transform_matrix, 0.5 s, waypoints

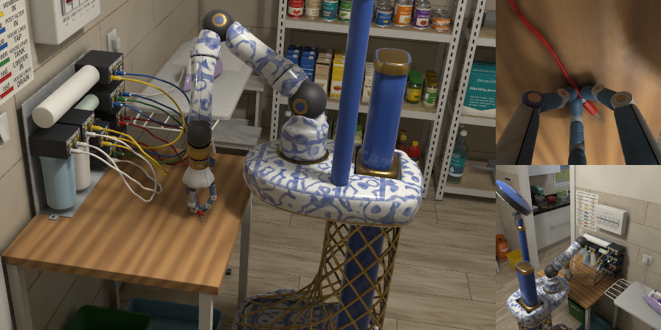R 347 138 12, 0 -1 -100, -76 65 -1, 4, tips 0 -10 144, 10 6 144, -8 1 143. Base. Camera -54 1747 1075, 14 -87 -48, -98 -18 4
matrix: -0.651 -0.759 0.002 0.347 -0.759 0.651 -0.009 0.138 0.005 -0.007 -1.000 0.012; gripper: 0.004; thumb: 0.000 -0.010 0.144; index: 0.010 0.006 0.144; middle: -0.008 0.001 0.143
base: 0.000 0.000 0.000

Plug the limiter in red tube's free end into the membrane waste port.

matrix: -0.651 -0.759 0.003 0.348 -0.759 0.651 -0.009 0.138 0.004 -0.008 -1.000 0.021; thumb: 0.000 0.004 0.135; index: -0.012 -0.007 0.129; middle: 0.010 -0.006 0.130
